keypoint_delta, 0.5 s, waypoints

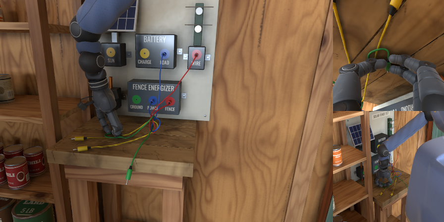R -182 318 764, 18 97 19, -56 -6 83, 4, tips 0 -15 159, 15 10 158, -15 13 161. Camera 1093, 1 29 96, 100 -2 0

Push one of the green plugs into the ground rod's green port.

R500501499498500505503500497t500519487i500489494m500482490
